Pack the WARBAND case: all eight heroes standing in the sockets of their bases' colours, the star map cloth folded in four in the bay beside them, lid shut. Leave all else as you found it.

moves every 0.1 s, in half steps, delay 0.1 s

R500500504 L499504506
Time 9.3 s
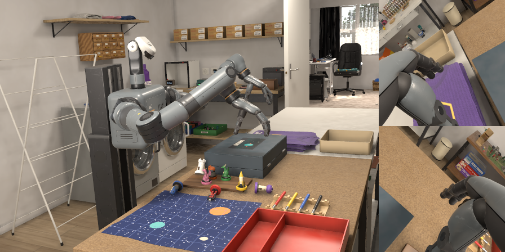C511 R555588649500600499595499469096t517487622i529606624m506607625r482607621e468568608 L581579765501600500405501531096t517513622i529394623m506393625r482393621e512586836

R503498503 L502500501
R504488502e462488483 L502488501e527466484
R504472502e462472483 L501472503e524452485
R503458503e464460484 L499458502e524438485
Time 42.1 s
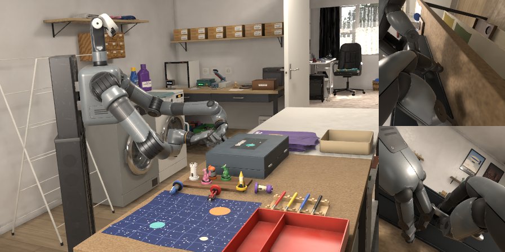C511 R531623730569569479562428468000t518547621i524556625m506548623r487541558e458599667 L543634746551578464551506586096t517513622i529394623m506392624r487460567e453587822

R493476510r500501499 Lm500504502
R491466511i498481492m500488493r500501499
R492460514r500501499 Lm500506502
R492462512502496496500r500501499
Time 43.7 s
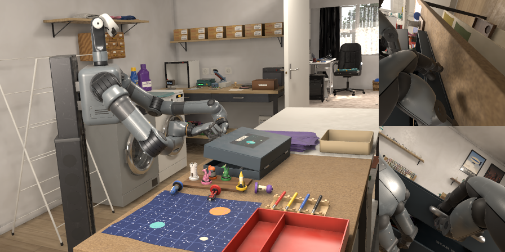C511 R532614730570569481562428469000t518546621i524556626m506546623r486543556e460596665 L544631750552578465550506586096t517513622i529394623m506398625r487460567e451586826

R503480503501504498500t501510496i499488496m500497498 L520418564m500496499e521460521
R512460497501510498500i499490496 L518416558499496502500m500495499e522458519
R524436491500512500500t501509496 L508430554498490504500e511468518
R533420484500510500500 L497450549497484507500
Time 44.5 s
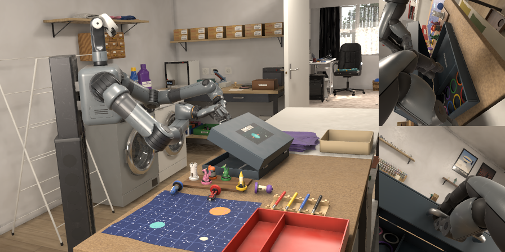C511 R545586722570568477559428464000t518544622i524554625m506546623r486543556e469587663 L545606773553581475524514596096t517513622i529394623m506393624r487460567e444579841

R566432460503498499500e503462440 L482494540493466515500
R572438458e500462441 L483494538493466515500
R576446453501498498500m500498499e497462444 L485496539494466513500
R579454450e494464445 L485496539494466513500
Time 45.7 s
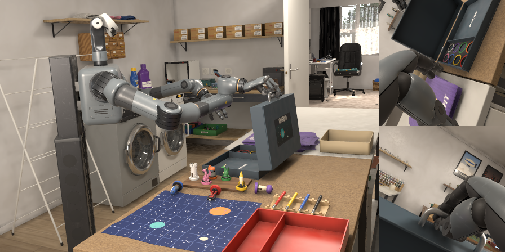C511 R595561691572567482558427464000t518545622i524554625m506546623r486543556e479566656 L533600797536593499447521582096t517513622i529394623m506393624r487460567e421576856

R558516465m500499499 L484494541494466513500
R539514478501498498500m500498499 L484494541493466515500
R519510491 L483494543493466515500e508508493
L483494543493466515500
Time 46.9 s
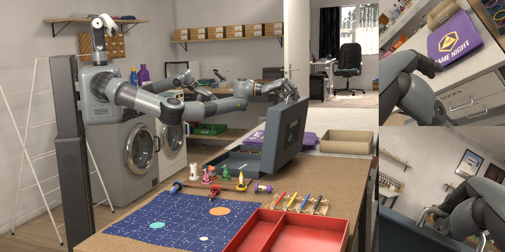C511 R606563683574566484558427463000t518545622i524554625m506547623r486543556e480565659 L521594822505600502401505516096t517513622i529394623m506393624r487460567e412575859

L492498523497484507500
L496502514498490504500
L499504508
hold
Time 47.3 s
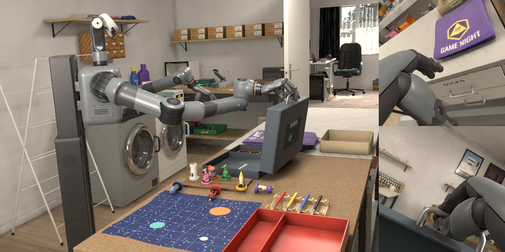C511 R606563683574566484558427463000t518545622i524554625m506547623r486543556e480565659 L520593826501600500400501505096t517513622i529394623m506393624r487460567e412574859

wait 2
R501500503t500506498i499493497m500499499r500500501
R501496503t500501500i500496498m500503500r500499505
R500492504t499490501i501507500m500512501r500500507
R498488505t499493502i500501500m500508502r500498508
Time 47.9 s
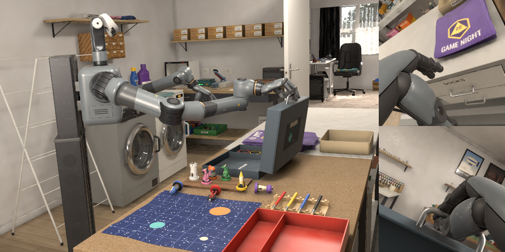C511 R606563684574566484558427464000t518544622i524555625m506548623r487542559e481564659 L520593826501600500400501505096t517513622i529394623m506393624r487460567e412574859

R491484509t499489502i501506500m500512502r500498507
R484484510t500486501i501509500m500512501
R477484516t500481500i501514500m500516500
R469480519t500486499
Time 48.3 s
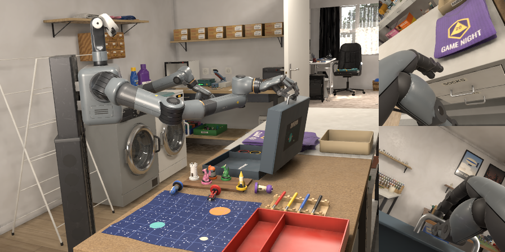C511 R604559685574566484557427464016t517530624i525563625m506563625r487540567e480564657 L520593826501600500400501505096t517513622i529394623m506393624r487460567e412574859

R459470519t500494500
R449466516499498502500m500502500
R444492508499492513500e462496433
R443528500496484523500t500501500
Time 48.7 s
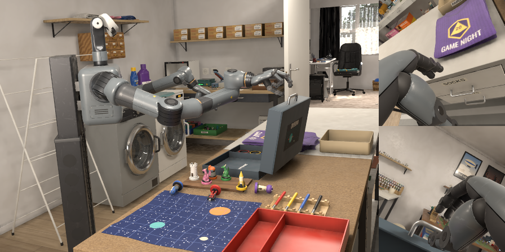C511 R593552688573567486559427465035t517521624i526571625m506572625r487540567e477564651 L520593826501600500400501505096t517513622i529394623m506393624r487460567e412574859

R441546495496478529500
R442548493495478531500
R440546497496478529500
R440546497496478529500e435478425
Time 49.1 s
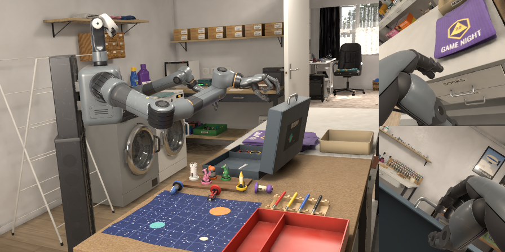C511 R580562686560580493577440478034t517521624i526572625m506572625r487540567e468564639 L520593826501600500400501505096t517513622i529394623m506393624r487460567e412574859

R440548497496476529500e435470429
R442548498496478529500e437468436
R443548496497478531500
R443548496497478531500
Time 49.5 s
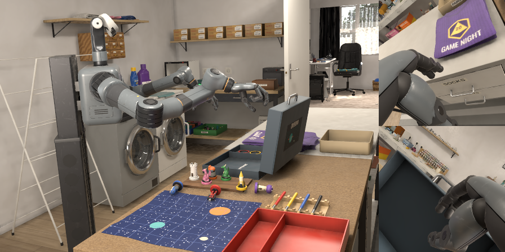C511 R564573685540592500592460497034t517521624i526572625m506572625r487540567e459558628 L520593826501600500400501505096t517513622i529394623m506393624r487460567e412574859

R442548498496478529500
R442548498496478529500
R442548498496478529500
R442550498496478529500
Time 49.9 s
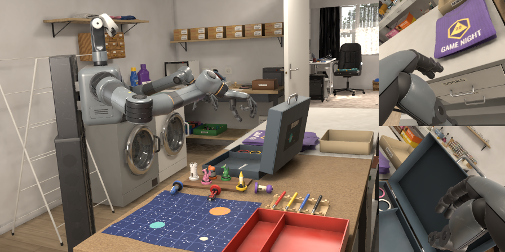C511 R551582684522597501597478512034t517521624i526572625m506572625r487540567e451552622 L520593826501600500400501505096t517513622i529394623m506393624r487460567e412574859

R446548498496480529500
R454542499497482525500
R467532500498486519500
R479520504499490513500
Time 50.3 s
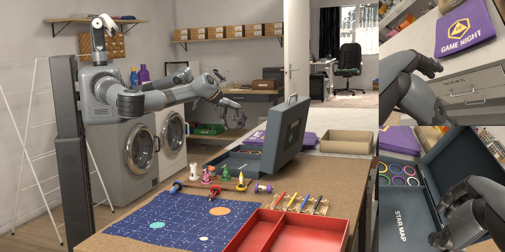C511 R538592682503600501596497527034t517521624i526572625m506572625r487540567e447548619 L520593826501600500400501505096t517513622i529394623m506393624r487460567e412574859

R491512505
hold
R502504505499500502500
hold
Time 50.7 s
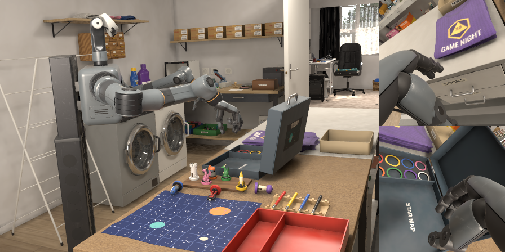C511 R537593682500600500596499529034t517521624i526572625m506572625r487540567e446547619 L520593826501600500400501505096t517513622i529394623m506393624r487460567e412574859

hold
B500500499
B500500495
B501500487
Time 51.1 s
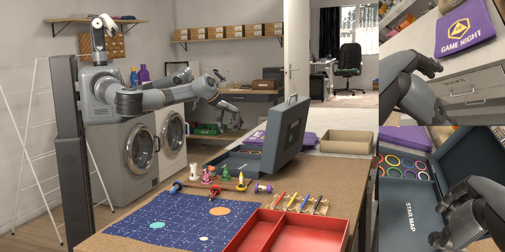C511 R537592681500600500596500529034t517521624i526572625m506572625r487540567e446547619 L520593825501600500400501506096t517513622i529394623m506393624r487460567e412574859

B502500476
R502506501 B502500466
L503504499 B503500457
B503500449
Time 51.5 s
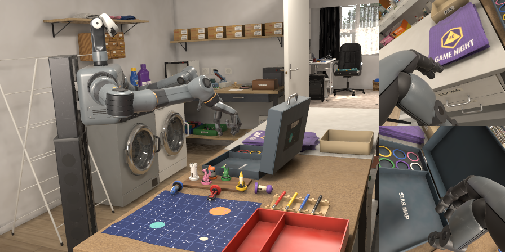C511 R532593668500600500598500520034t517521624i526572625m506572625r487540567e436547614 L529593813501600500401501515096t517513622i529394623m506393624r487460567e425574857

R501504503 B504500442
B504500437
B505500432
L500504500 B505500426
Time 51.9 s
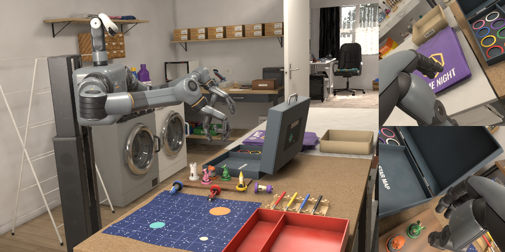C511 R518593643500600500600500501034t517521624i526572625m506572625r487540567e413547607 L542593786501600500406501533096t517513622i529394623m506393624r487460567e448574848

R501504503 B505500422
B505500420
B506499416
L502504505499502502500 B508499411
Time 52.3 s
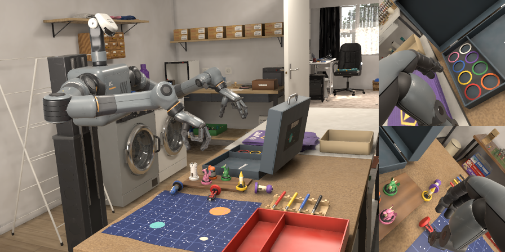C511 R495592616500600500598500478034t517521624i526572625m506572625r487540567e385547606 L551593750501600500416501554096t517513622i529394623m506393624r487460567e474574832

B507499413
L503504499 B505499421
L499502502500500500500 B504499426
B504499431
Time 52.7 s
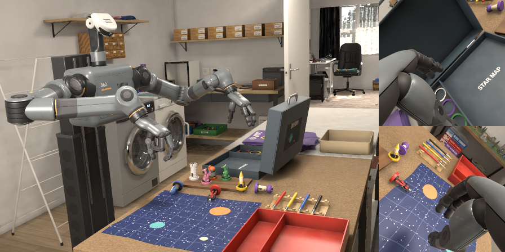C511 R465593593500600500589500455034t517521624i526572625m506572625r487540567e355547610 L552593708500600500432500573096t517513622i529394623m506393624r487460567e498574807

L501504507 B504499436
R507504503 B504499443
B503499450
L504504502 B502499458
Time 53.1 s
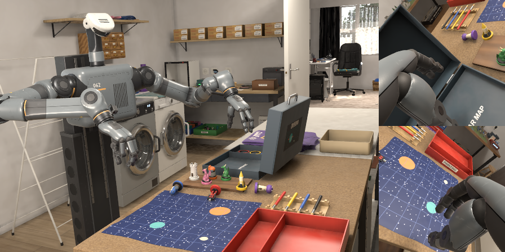C511 R439593582500600500580500440034t517521624i526572625m506572625r487540567e335547619 L546593680500600500446500584096t517513622i529394623m506393624r487460567e510574787

B502499466
R506502505 L504502506 B502499475
B501499485
R510506502 L505506504
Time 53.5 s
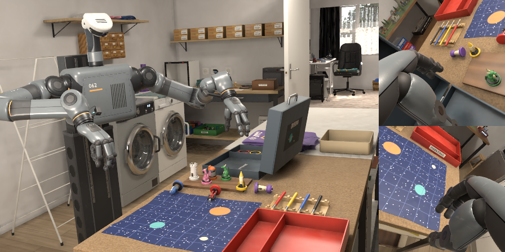C511 R427592579501600500575500433034t517521624i526572625m506572625r487540567e326547623 L542592668500600500453500588096t517513622i529394623m506393624r487460567e514574777

hold
R505504502 L503504503
hold
hold
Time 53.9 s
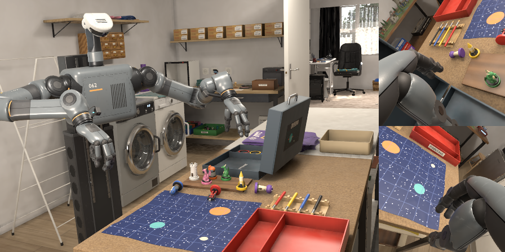C511 R428593579500600500575500433034t517521624i526572625m506572625r487540567e327547623 L542593668500600500453500588096t517513622i529394623m506393624r487460567e514574778

hold
R505500502500500500500 L494516489499502502500t500495501i499505501m500506500 B500500500
R505500502 L483530470498506504500t500489501i499511501m500512500
L470544449499512502500t500487502i499511501m500513501
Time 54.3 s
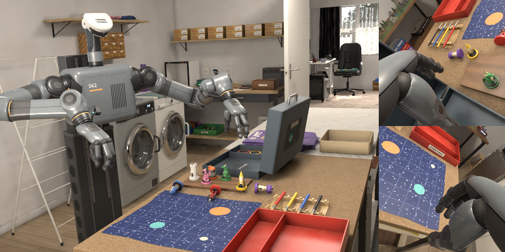C511 R428592579501600500575499433034t517521624i526572625m506572625r487540567e327547623 L540595665499600499455500589094t517510622i529400625m506399624r487460567e514576776

R504506500 L462554433500514500500t500488501i499512500m500513500
L458554428501516498500i499512500m500512500
L460550434501514498500i499512500m500512500
L471540452500510500500t500497498i500505500m500505500
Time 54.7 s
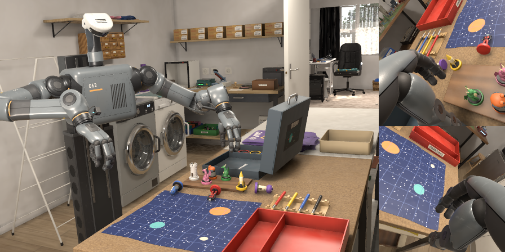C511 R428592578501600500575499433034t517521624i526572625m506572625r487540567e327547623 L530607649500600500466500594064t517497624i527416625m506416625r487460567e515580764

L481528469500508500500t500492499i500505500m500505500
L492516488t500499500i500501500m500501500
Lt500495501i500505500m500505500r500499499
Lt500496500i500502500m500502500r500499500
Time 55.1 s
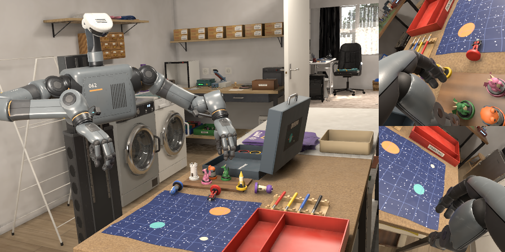C511 R428592579501600500575499433034t517521624i526572625m506572625r487540567e327547623 L528609646500600500468500595058t517493624i527419625m506419625r487460566e514582760

Lt500496500
Lt500497500r500500501
L504516502i500501500m500501500
L504538502t500494499i500503499m500503499r500500498
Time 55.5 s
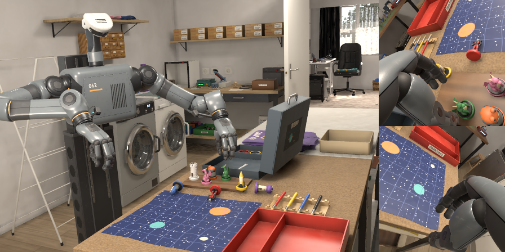C511 R428592579501600500575499433034t517521624i526572625m506572625r487540567e327547623 L528611646500600500468500595051t517488624i526421625m506420625r487460567e514582761

L504556502t500499500i500501500m500501500r500501500
L503564503t500499500i500499500m500499500
L503560503t500496500i500504500m500504500r500500501
L502548501
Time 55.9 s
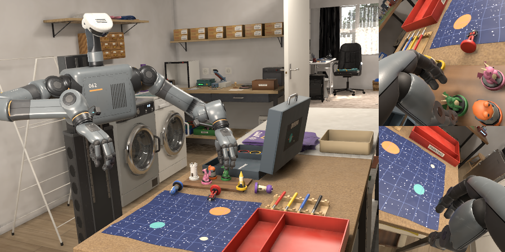C511 R428592579501600500575499433034t517521624i526572625m506572625r487540567e327547623 L528623646500600500468500595045t517484624i526423624m506423624r487460567e512586761

L502532501
Lt500497500i500501500m500501500
Lt500493499i500502500m500502500r500500498
Lt500496500i500503500m500503500r500500501
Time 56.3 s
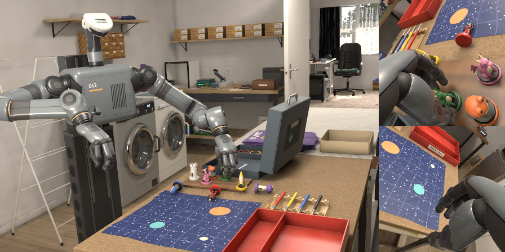C511 R428592579501600500575499433034t517521624i526572625m506572625r487540567e327547623 L528625646500600500468500595038t517480623i526426624m506426624r487460566e511587762

L504504502t500496500i500504500m500504500r500500501
Lt500497500i500504500m500504500r500500501
Li500504500m500504500
Lt499497500i500504500m500504500
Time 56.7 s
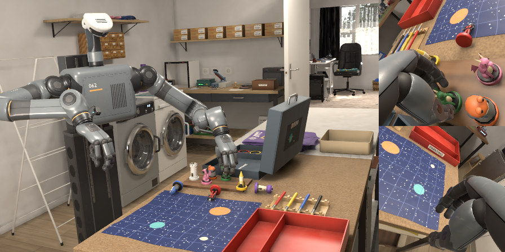C511 R428592579501600500575499433034t517521624i526572625m506572625r487540567e327547623 L528625646500600500468500595027t517475623i525432624m506431624r487460567e511587762

Lt499497500i500504500m500504500
Li500504500m500504500
Lt500502500i500501500m500499500
Lt501497500m500501500
Lt501492499i500501500m500502499r500500497
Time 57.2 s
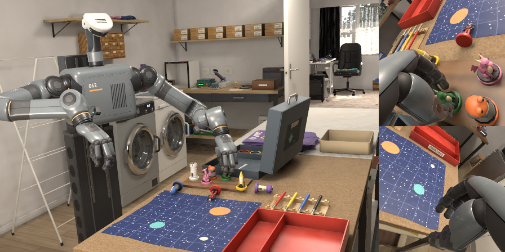C511 R428592579501600500575499433034t517521624i526572625m506572625r487540567e327547623 L528625646500600500468500595026t516475624i525434624m506433625r487460567e511587762

L502500501t501490498i500502499m500504499
L502482501500496500500t501494499m500503499r500500497
L502460501500492500500t500494499i500505499m500505499r500500497
L504434506500488500500r500500497
